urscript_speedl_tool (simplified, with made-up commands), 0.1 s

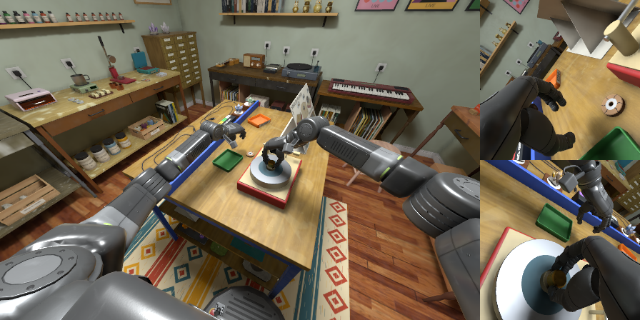R 128 448 467, 1 100 0, -74 1 67, 21, tips 15 29 124, 24 64 125, 6 66 125, -10 40 64, -21 39 58. L -11 490 681, 11 91 39, -68 36 -64, 43, tips 15 -18 124, 24 -76 126, 6 -76 125, -10 -40 66, -21 -40 59. Base. Camera 577, 0 68 73, 100 0 0

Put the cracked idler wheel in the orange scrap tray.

right: speedl(in_tool([0.006, 0.000, 0.004, 0.02, -0.02, 1.43]), a=5)
right: rq_move(240)
right: set_thumb([0.000, 0.000, 0.000])
right: set_index([0.000, 0.000, 0.000])
right: set_middle([0.000, 0.000, 0.000])
right: set_ring([0.000, 0.000, -0.018])
right: set_little([0.005, 0.005, -0.014])
left: speedl(in_tool([0.000, 0.000, 0.000, 0.00, 0.00, 0.00]), a=5)
left: rq_move(142)
left: set_thumb([0.000, 0.000, 0.000])
left: set_index([0.000, 0.000, 0.000])
left: set_middle([0.000, 0.000, 0.000])
left: set_ring([0.000, 0.000, 0.000])
left: set_little([0.000, 0.000, 0.000])
set_base([0.000, 0.000, 0.00])
